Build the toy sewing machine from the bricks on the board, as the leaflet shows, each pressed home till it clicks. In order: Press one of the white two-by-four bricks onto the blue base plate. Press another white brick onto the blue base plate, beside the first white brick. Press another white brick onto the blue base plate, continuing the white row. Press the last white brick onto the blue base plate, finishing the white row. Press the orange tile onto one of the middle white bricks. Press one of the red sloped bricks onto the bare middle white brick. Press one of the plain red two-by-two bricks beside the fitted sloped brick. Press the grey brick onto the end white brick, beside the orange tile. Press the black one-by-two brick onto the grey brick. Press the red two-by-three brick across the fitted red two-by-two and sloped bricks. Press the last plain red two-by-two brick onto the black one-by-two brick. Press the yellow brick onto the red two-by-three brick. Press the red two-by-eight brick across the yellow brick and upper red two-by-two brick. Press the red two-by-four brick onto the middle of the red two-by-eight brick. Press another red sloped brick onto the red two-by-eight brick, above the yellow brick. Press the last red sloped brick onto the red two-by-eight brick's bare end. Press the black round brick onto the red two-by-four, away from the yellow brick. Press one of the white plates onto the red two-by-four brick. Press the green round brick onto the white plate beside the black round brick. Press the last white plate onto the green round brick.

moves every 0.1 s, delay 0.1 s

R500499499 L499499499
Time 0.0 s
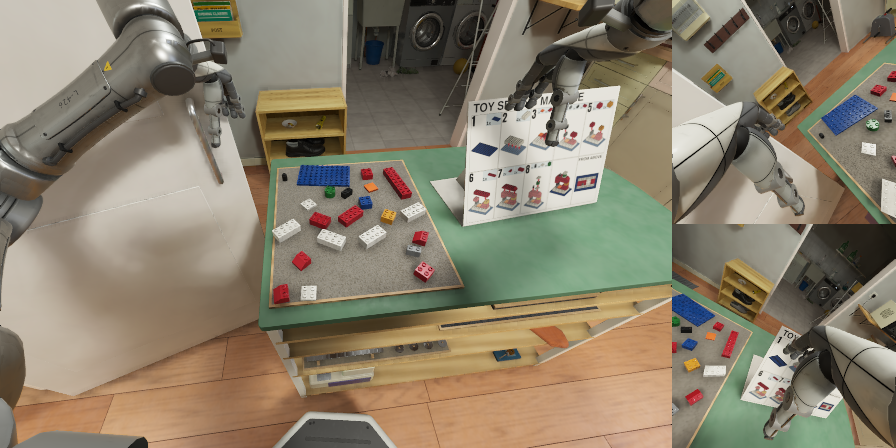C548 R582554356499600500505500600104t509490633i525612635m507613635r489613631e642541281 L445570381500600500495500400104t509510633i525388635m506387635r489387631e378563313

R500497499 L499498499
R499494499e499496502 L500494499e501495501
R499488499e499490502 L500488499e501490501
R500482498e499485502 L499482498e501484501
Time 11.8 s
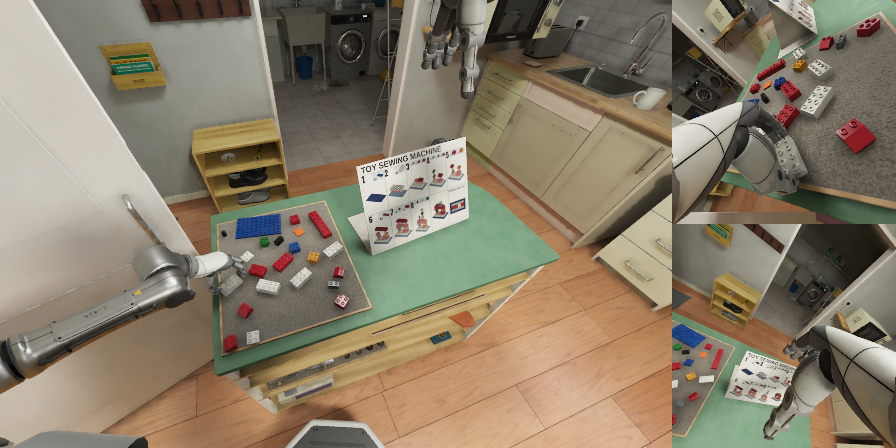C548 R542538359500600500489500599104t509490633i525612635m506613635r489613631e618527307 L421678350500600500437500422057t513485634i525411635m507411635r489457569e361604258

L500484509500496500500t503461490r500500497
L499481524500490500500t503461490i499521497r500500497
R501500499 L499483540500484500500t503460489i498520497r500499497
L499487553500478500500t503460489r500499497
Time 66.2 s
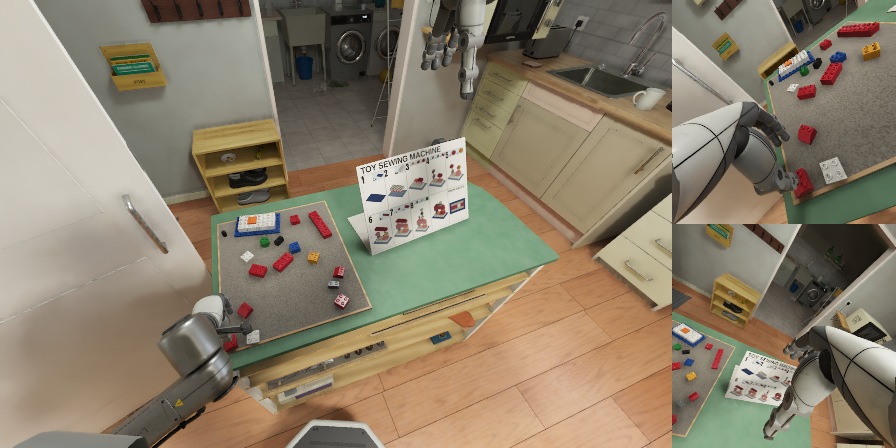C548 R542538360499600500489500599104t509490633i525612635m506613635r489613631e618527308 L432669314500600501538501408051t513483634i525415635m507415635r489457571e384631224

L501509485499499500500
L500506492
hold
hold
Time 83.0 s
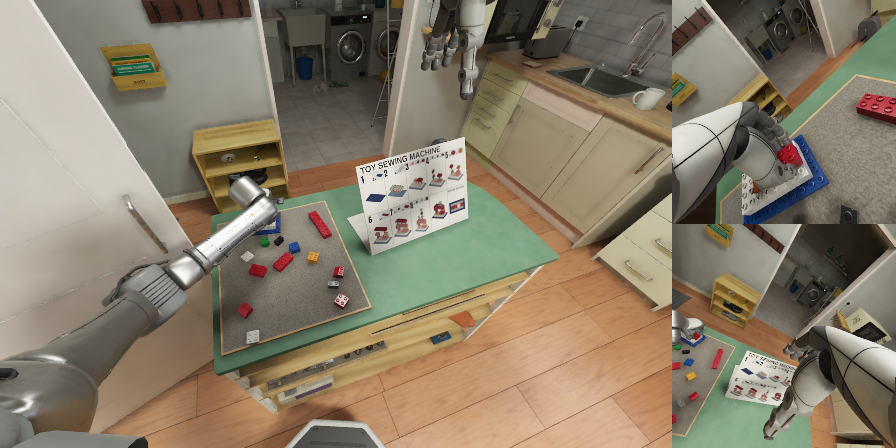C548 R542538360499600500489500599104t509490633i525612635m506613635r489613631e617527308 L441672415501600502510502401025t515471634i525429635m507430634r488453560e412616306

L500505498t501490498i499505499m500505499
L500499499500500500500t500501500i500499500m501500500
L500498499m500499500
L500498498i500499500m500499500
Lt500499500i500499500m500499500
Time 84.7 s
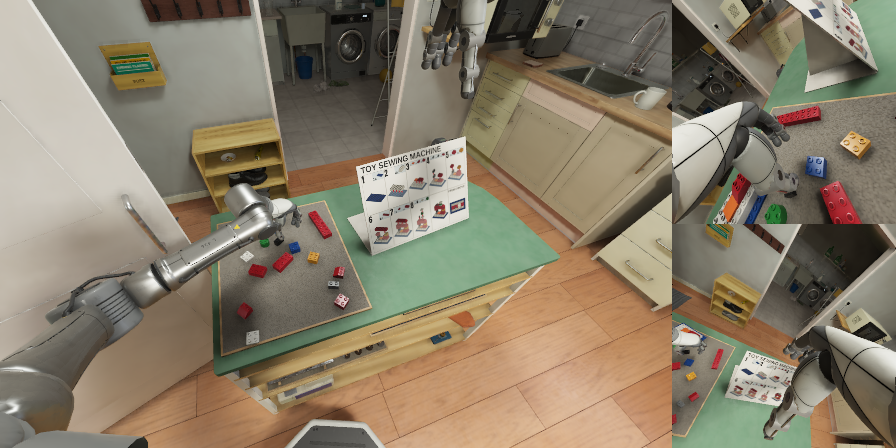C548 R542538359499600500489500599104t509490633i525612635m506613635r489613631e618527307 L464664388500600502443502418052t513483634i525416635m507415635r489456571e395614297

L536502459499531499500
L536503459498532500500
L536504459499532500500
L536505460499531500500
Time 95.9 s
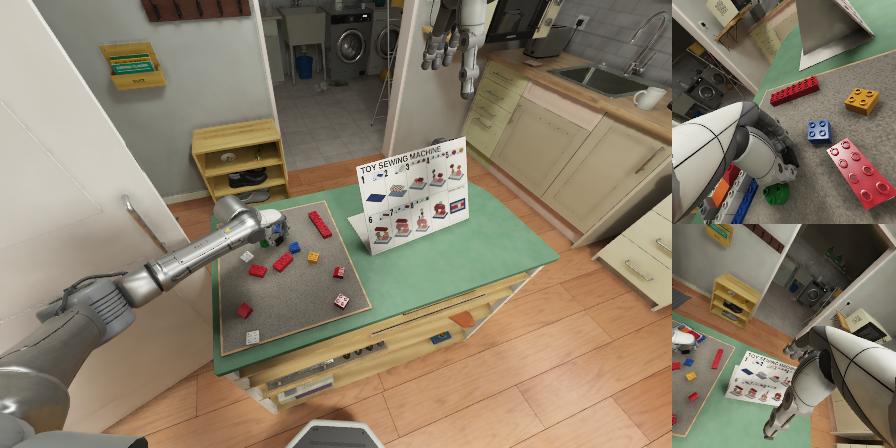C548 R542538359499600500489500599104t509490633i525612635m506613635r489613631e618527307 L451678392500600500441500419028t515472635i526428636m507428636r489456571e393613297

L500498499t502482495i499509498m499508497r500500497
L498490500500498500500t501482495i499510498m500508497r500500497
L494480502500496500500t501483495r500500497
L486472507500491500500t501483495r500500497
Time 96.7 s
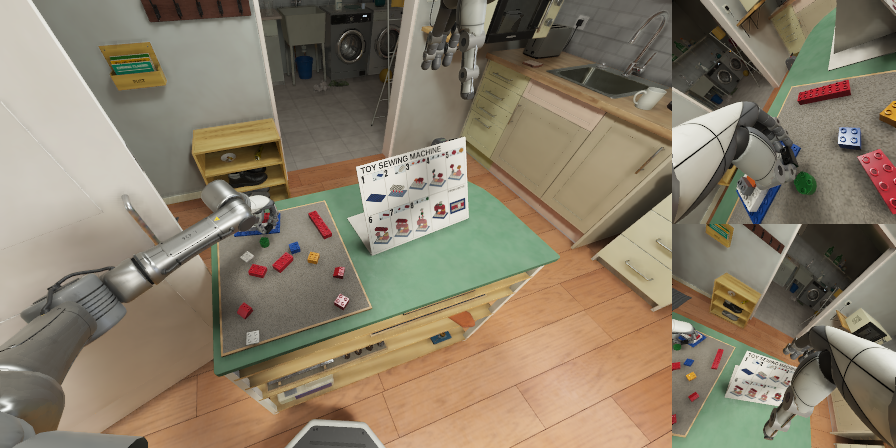C548 R542538359499600500489500599104t509490633i525612635m506613635r489613631e618527307 L442665398500600500460500408026t515471634i526429635m507428635r489456564e390610297

L456487526500471500500t501483495
L462497522501475501500t501483495r500499498
L471504516501481501500t501483495e512499511
L483510509500488501500t501483495r500498499
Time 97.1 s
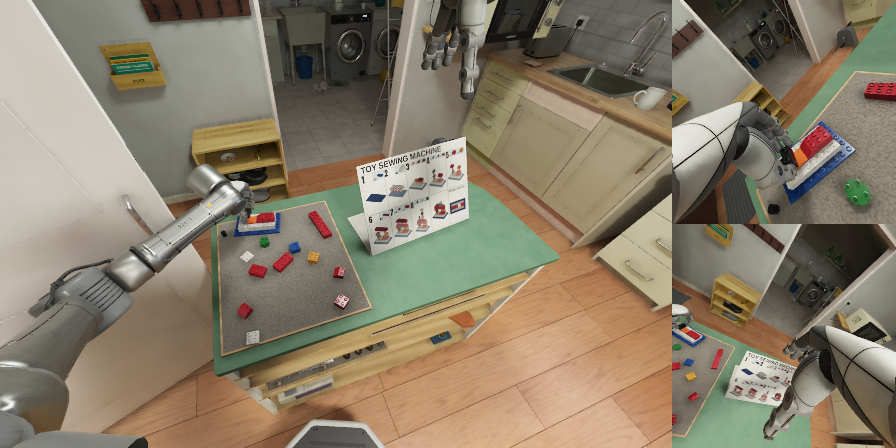C548 R542538359499600500489500599104t509490633i525612635m506613635r489613631e618527307 L424660409501600500499500400026t515471633i526429635m507428635r489455561e393610300

L492512504t501483495
L498509500501498501500t501483495
Lt501483495
Lt501483496
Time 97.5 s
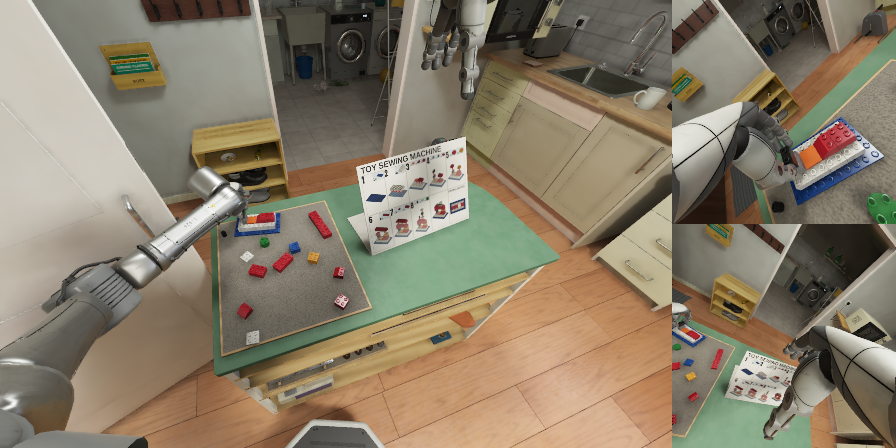C548 R542538359499600500489500599104t509490633i525612635m506613635r489613631e618527307 L419664412501600499510499401026t515471633i526429635m507428635r489453560e395610301

Lt501483496
Lt501483495
Lt501483495
Lt501483495
Lt501483495
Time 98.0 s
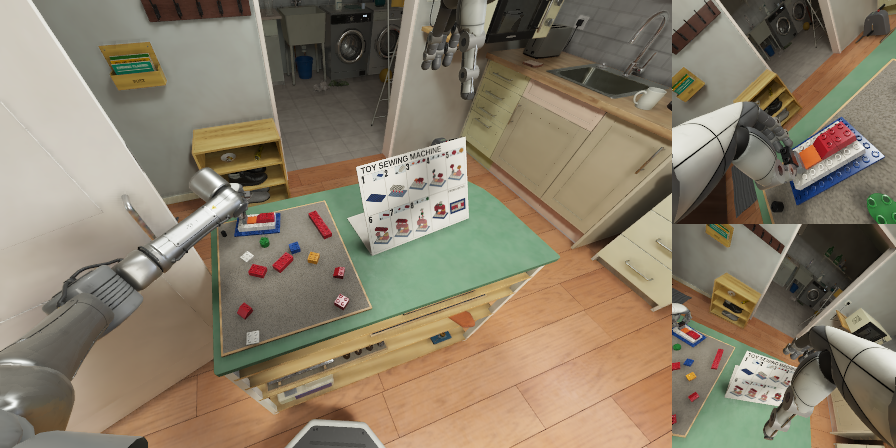C548 R542538359499600500489500599104t509490633i525612635m506613635r489613631e618527307 L419664412500600500511500401026t515471634i526429635m507428635r489453560e395610301

Lt501483495
Lt501483495
Lt501483495
L501501498501500499500t501483495
L501502498501500498500t501483496
L501503499501500498500t501483496
Lt501483496
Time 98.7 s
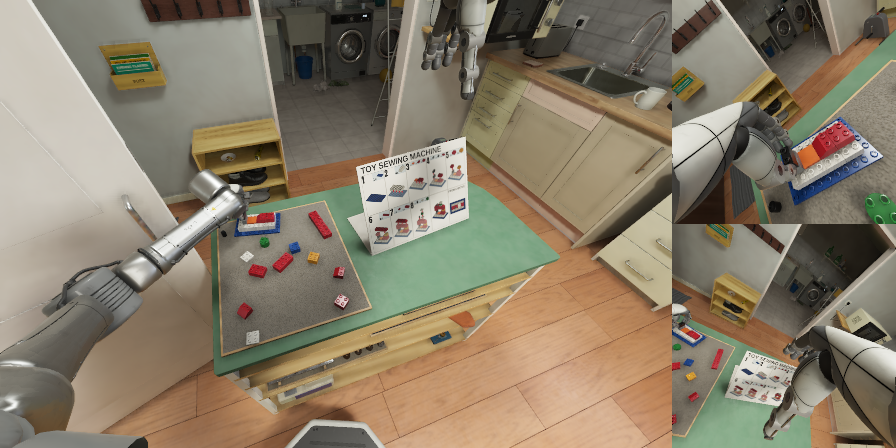C548 R542538359499600500489500599104t509490633i525612635m506613635r489613631e618527307 L420665412502600501511501401026t515471634i526429635m507428635r489453560e395611300

L499501499t501483495m499508498
Lt501483495
L499500499t501483495
L500499500t501483495i498510497m500508497
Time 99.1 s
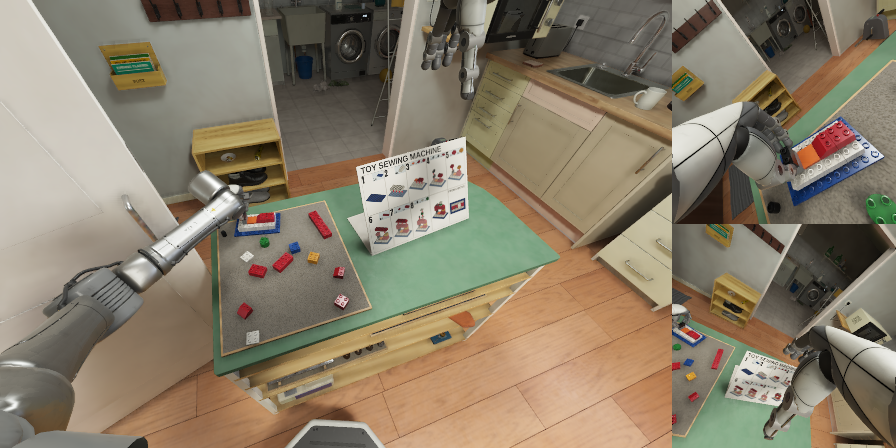C548 R542538359499600500489500599104t509490633i525612635m506613635r489613631e618527307 L419666412502600501511501401026t515471634i526429636m506428635r489453560e395611300

Lt501483495
L500500499t501483495
L500502498t501483495
L501505498t501483495
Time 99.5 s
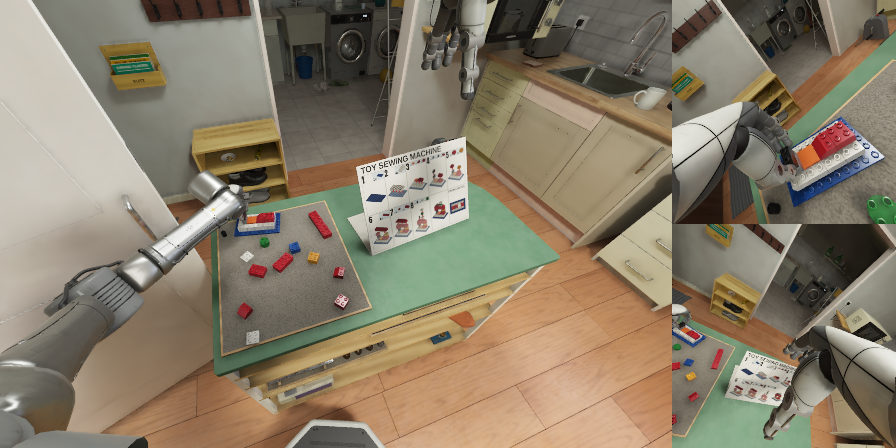C548 R542538359499600500489500599104t509490633i525612635m506613635r489613631e618527307 L419666412502600501511501401026t515471634i526429635m507429635r489453560e395611300

L501507498t501483495
L500508498t500483495
Lt500482496m500507498
Lt500483496
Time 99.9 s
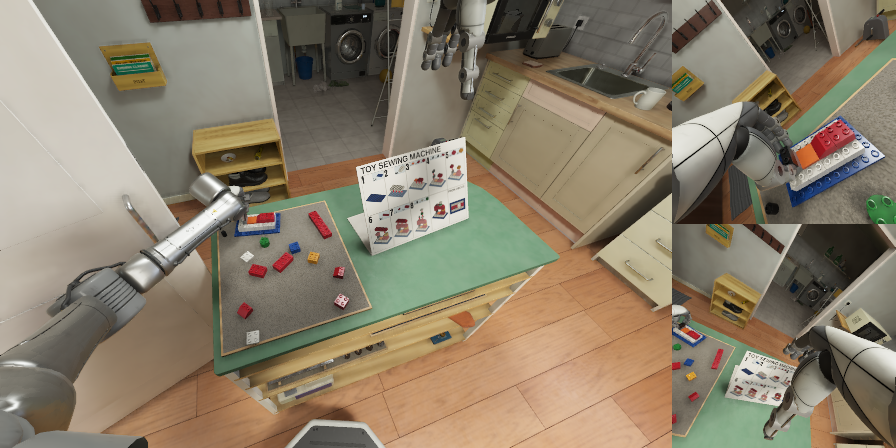C548 R542538359499600500489500599104t509490633i525612635m506613635r489613631e618527307 L419667413502600502511502401026t515471633i526430635m507429635r489453560e396612301

Lt500483496
Lt500482496
Lt500487497i499507498m500505498
L500502498t500495499i500502499m500502499
L500498499500500500500t500501500i500499500m500499500
hold
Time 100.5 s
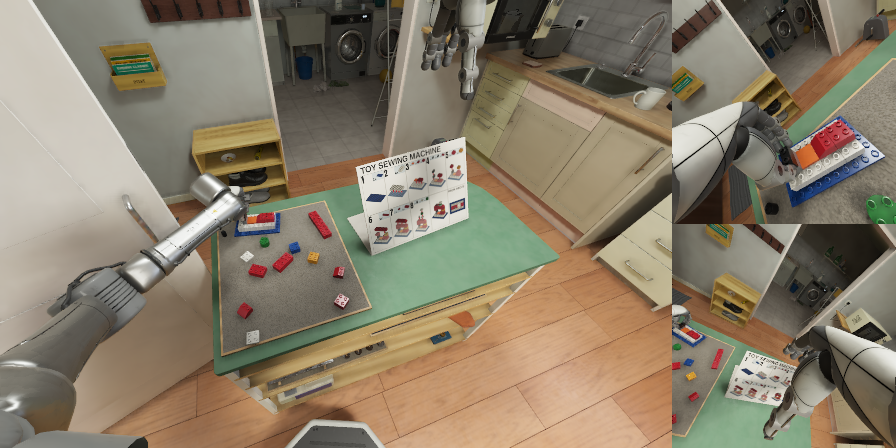C548 R542538359499600500489500599104t509490633i525612635m506613635r489613631e618527307 L419667413502600502511501401027t515472634i526429635m507429635r489453560e396612301

L500498499i500499500m500499500
L500497498t500501500i500499500m500499500
L500496498t500502500i500497500m500497500
L501490496500501500500t499507500i500492500m500493500r500502503
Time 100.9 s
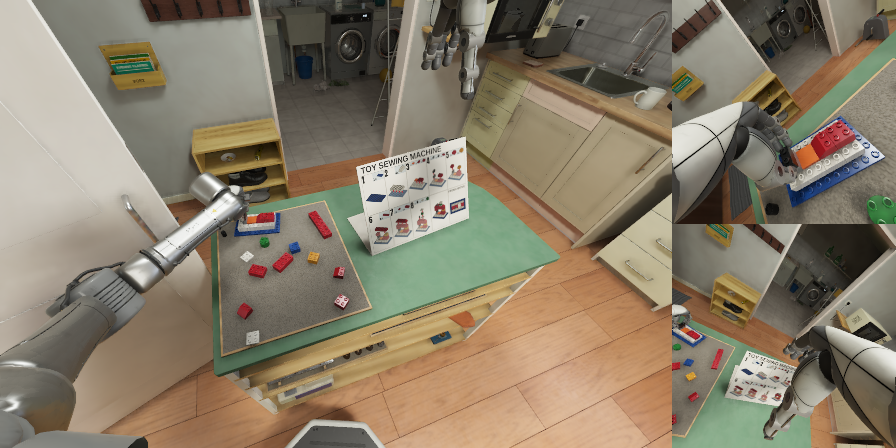C548 R542538359499600500489500599104t509490633i525612635m506613635r489613631e618527307 L419667412502600502511501401030t515474634i526428635m507427635r489453560e396612300

L504483491500502500500t498509500i500489500m500490500r500503507
L509481477500505500500m500491500r500503507
L516483462500508500500r500502507
L519490449499510501500t500501500
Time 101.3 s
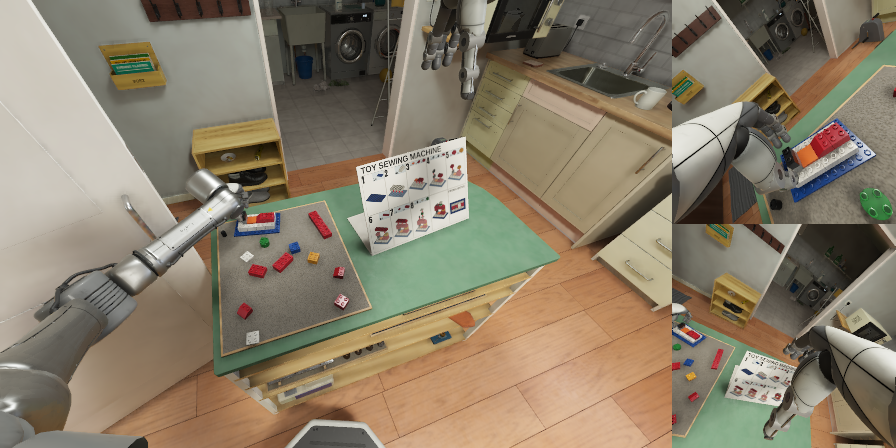C548 R542538359499600500489500599104t509490633i525612635m506613635r489613631e618527306 L421662408502600502507502400048t513482634i526417635m507417635r489456566e392611297

L522496444499511501500r500500503e477505469
L524503442499512501500
L524507443498512500500r500500501
L523512445498512500500r500500501
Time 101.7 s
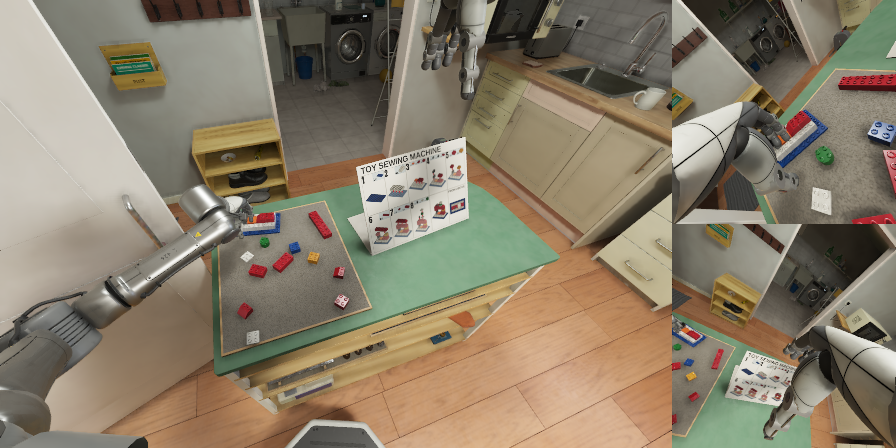C548 R542538359499600500489500599104t509490633i525612635m506613635r489613631e618527307 L430659387501600502492502400051t513483634i526416635m507415635r489457570e382614284

L520515450499511500500
L516519459499508500500
L512521470499506500500
L508519482
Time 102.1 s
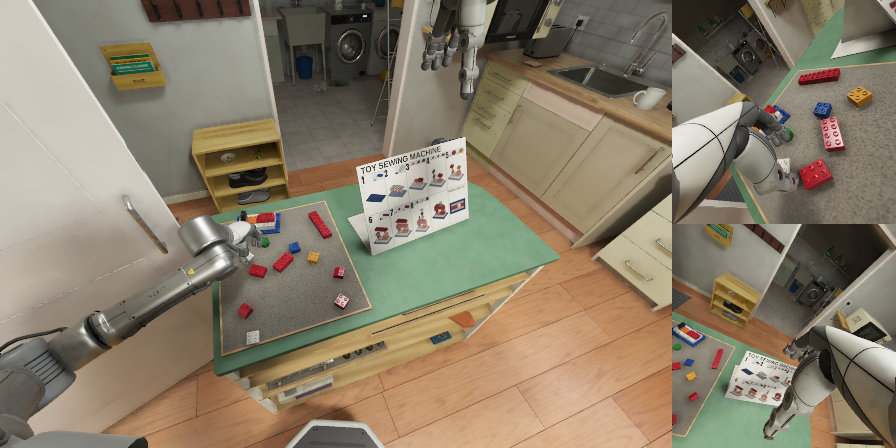C548 R542538359499600500489500599104t509490633i525612635m506613635r489613631e618527307 L437665367500600501478501403051t513483634i526416635m507415635r489457571e378618271

L503515492499502500500
L501508497
L501502499
hold
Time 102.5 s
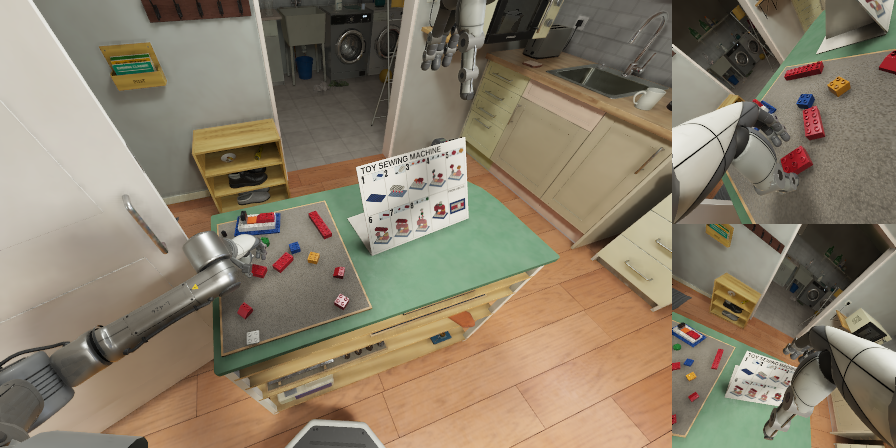C548 R542538359499600500489500599104t509490633i525612635m506613635r489613631e618527307 L439672362500600500474500403051t513483634i526416635m507415635r489457571e378621267

hold
L500499499
hold
hold
L500508499t501497500i500503500m500503500
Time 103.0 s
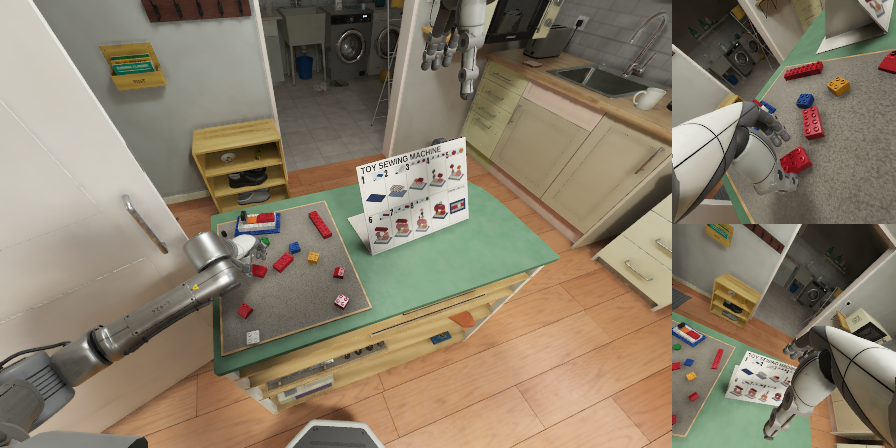C548 R542538359499600500489500599104t509490633i525612635m506613635r489613631e618527307 L439672362500600500474500403051t513483634i526416635m507415635r489457571e378621268

L500517499t501493500i500507500m500506500
L500516499t502490500i500510500m500509500
L500508499t502489500i500511500m500511500
Lt502490500i500511500m500511500
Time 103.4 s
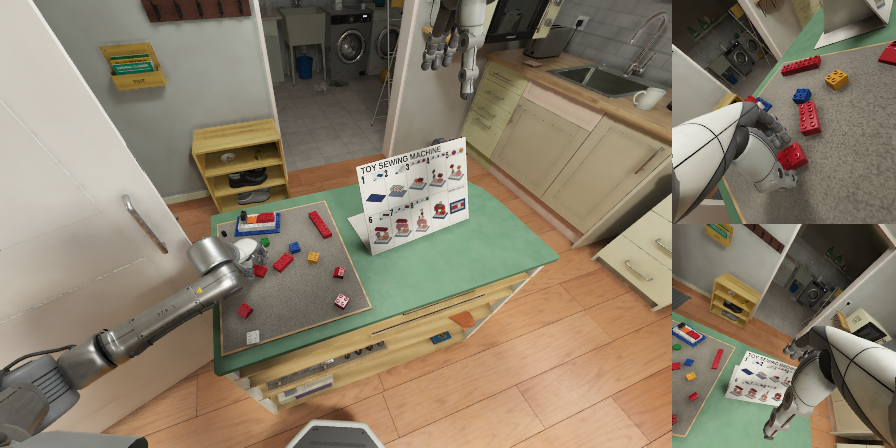C548 R542538359499600500489500599104t509490633i525612635m506613635r489613631e618527307 L439677362500600500474500403039t514477634i526422635m507421635r489457571e380623267

Lt501491500i500505500m500510500
Lt500495498i499502499m500501499
Lt502480493i498508497m499506496r500500497
Lt503467487i497515495m499513493
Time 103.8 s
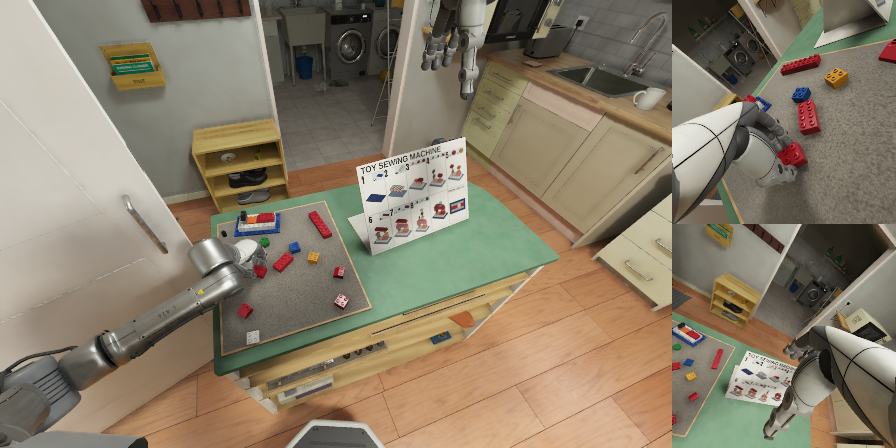C548 R542538359499600500489500599104t509490633i525612635m506613635r489613631e618527307 L439678362500600500474500403028t515473635i526429636m507429636r489457571e380623266

L500498500t504466486i497518494m499516493r500500497
L500492505500498500500t503466487i497520494m499518493r500500497
L500484514500497500500t503466487r500500497
L501479530500494500500t503466486i498520493r500500497e509494530
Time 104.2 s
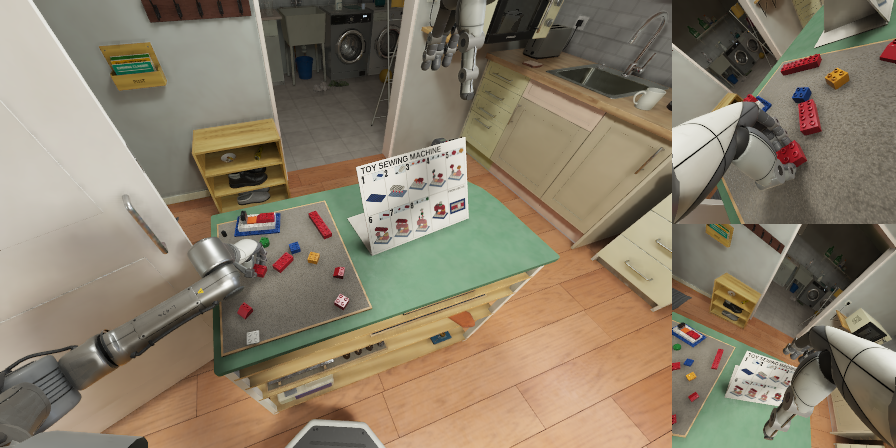C548 R542538359499600500489500599104t509490633i525612635m506613635r489613631e618527307 L439677363500600500475500403025t515470633i525428635m506428635r489457568e380623267

L500478546500491501500t503465486r500499497e517493541
L500478558500488501500t503465486m500516493r500499497e525493548
L500480562501487500500t503465486r500499497e531492550
L501483562501487500500t503465486i498519494r500499497
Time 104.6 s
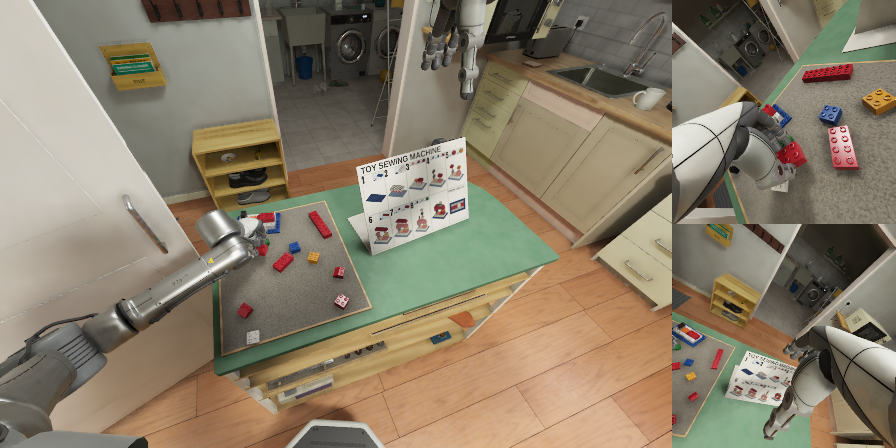C548 R542538359500600500489500599104t509490633i525612635m506613635r489613631e618527307 L439669381500600499487499401025t515470634i525429635m506429635r489456564e386620282

L501485559501488500500t503465486
L501489551501490501500t503465486r500499499
L500493542501491501500t503465485r500498499
L500499528501494501500t503465485
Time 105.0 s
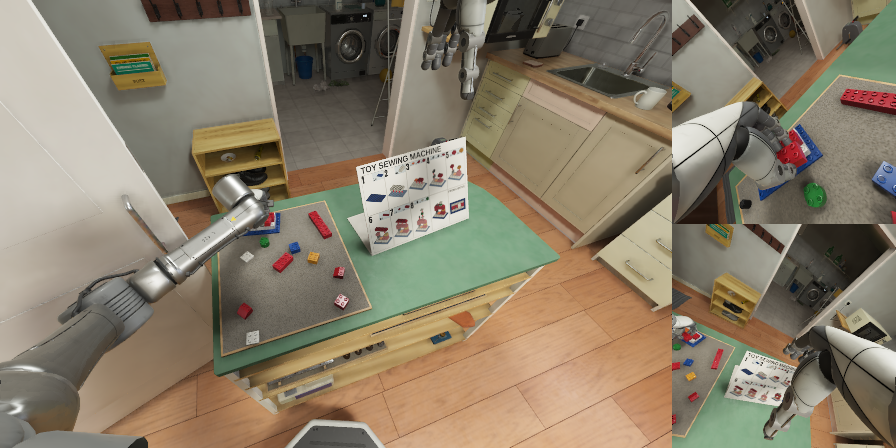C548 R542538359500600500489500599104t509490633i525612635m506613635r489613631e618527307 L439663405500600499504499400025t515470634i526429635m506429635r489455561e400615300

L499503517501496500500t503465486
L499504506t502465486
Lt502465486
Lt502465486
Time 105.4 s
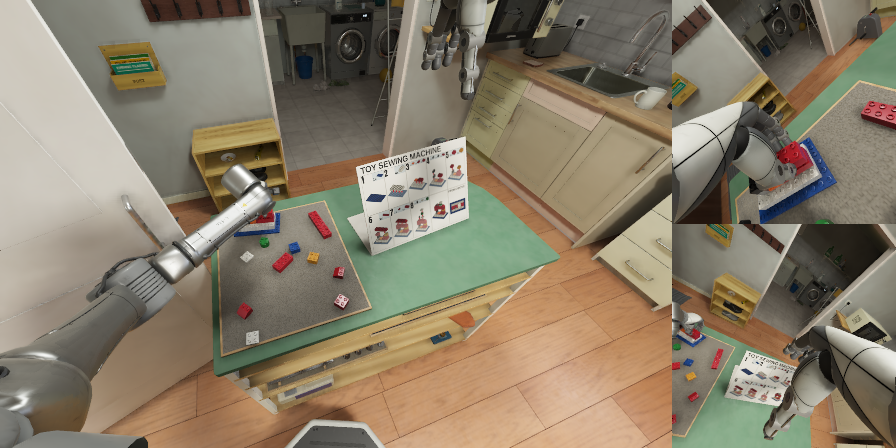C548 R542538359499600500489500599104t509490633i525612635m506613635r489613631e618527306 L439664414500600499510499401025t515470634i526429635m506429635r489453560e407613306

Lt502465486
Lt502465486
Lt502465486
Lt502465486
Lt502465486i497519493
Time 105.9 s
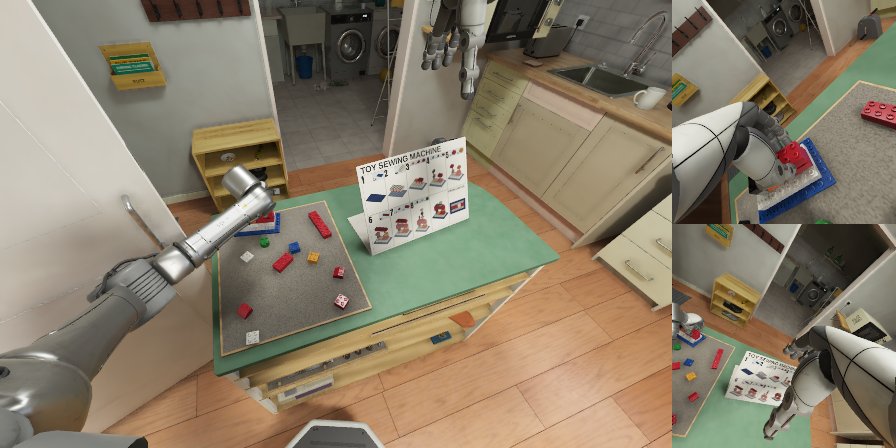C548 R542538359499600500489500599104t509490633i525612635m506613635r489613631e618527307 L439664414500600499510499401025t515470634i526429635m506429635r489453560e407613306

Lt502465486
Lt502465486
Lt502465486
L499500499501499499500t502465486
L499502499502499498500t502465486
L500503499t502465486
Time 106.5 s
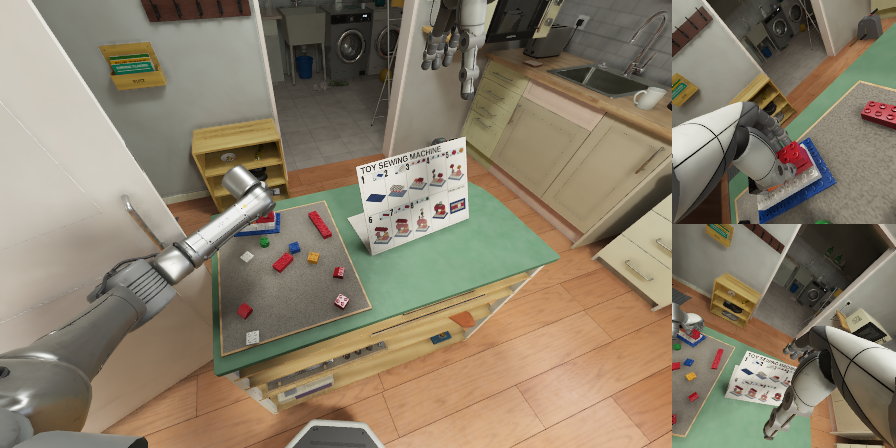C548 R542538359499600500489500599104t509490633i525612635m506613635r489613631e618527307 L439664414501600500511500401025t515470634i525429635m506429635r489453560e407613306

L500502500t501465486
Lt501465486
L499500499t501465486
L499500499t501465486
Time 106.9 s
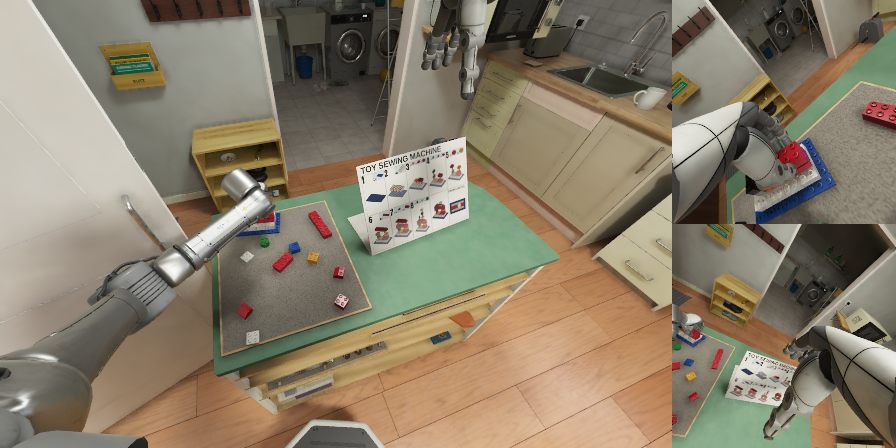C548 R542538359499600500489500599104t509490633i525612635m506613635r489613631e618527307 L439666414502600501511501401025t515470634i525429635m506429635r489453560e408614305

L499500500t501465486
Lt501465486
L499500499t501465486
L500504498t501465486
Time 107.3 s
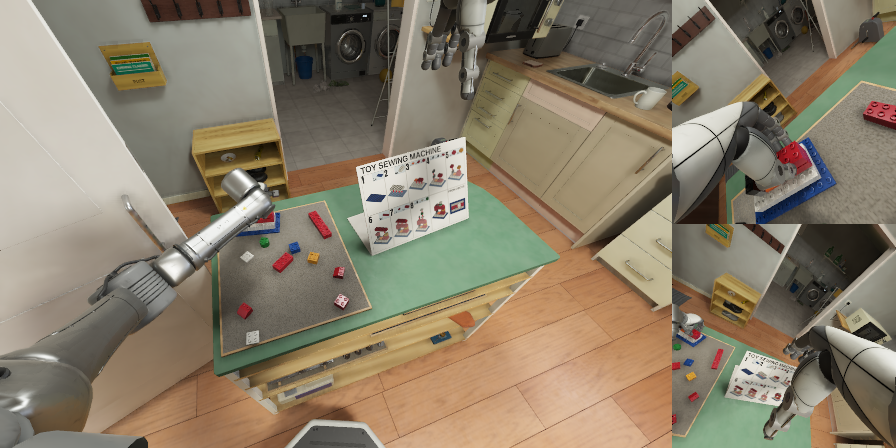C548 R542538359499600500489500599104t509490633i525612635m506613635r489613631e618527307 L439666414502600501511501401025t515470634i525429635m506429635r489453560e408614306

L500508498t501465486
L500510498t501465486
L500513498t501465486
L500515498t500465486m500516494
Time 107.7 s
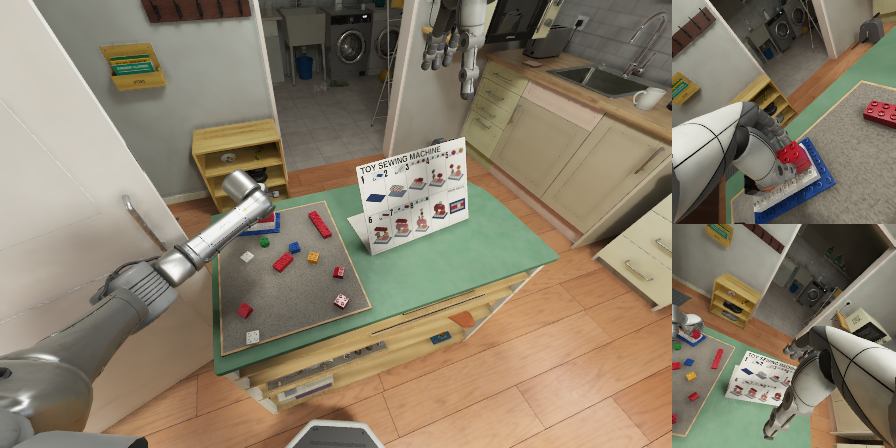C548 R542538359499600500489500599104t509490633i525612635m506613635r489613631e618527308 L439667415502600502511502401025t515470634i525429635m506429634r489453560e408614306

L500516497t504465486
Lt504464486i498518494
Lt504464486m499516494
Lt504464486
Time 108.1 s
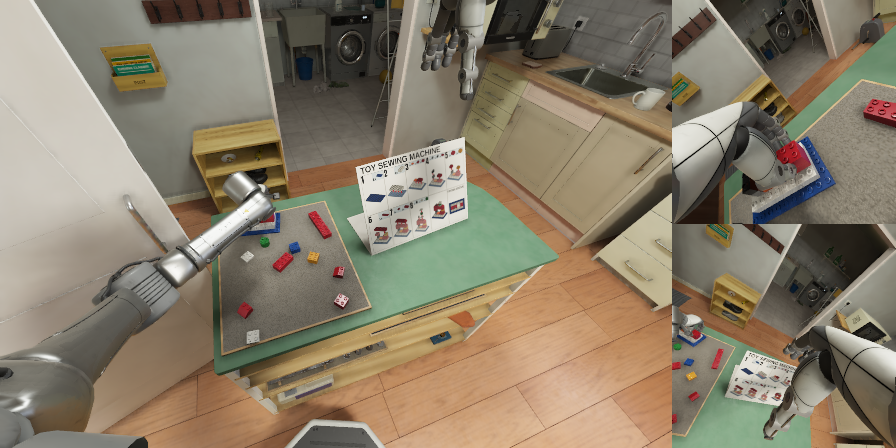C548 R542538360499600500489500599104t509490633i525612635m506613635r489613631e617527308 L439668416502600502511502401025t515471633i525429635m507429634r489453560e409615307

L500514497t504464486
L500512497t503472491i498514496m499512496
L500505498499500500500t501490498i499505499m500504499
L500498499500500500500t500501500i500499500m501500500
L500497499m500499500
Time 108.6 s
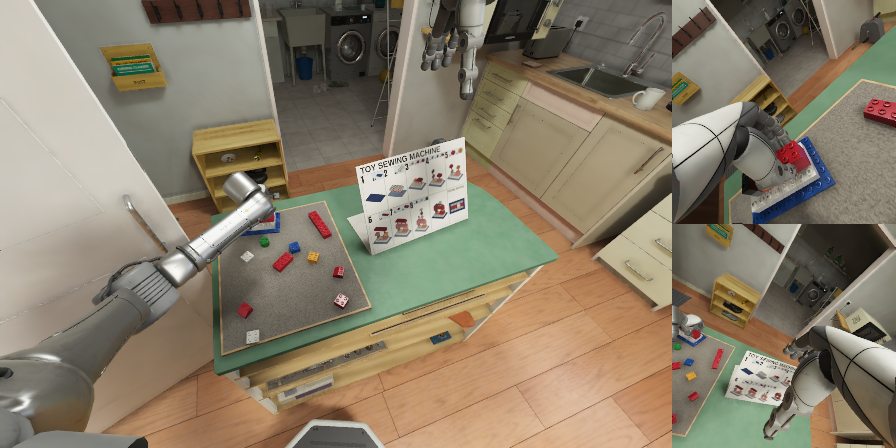C548 R542538360499600500489500599104t509490633i525612635m506613635r489613631e617527308 L439668416502600502511502401026t515471634i525429635m507429634r489453560e409615307

Li500499500
L500497498t500499500i500499500m500499500
L500495497t500502500i500497500m500497500
L502488496500501500500t499506500i500492500m500493500r500502503
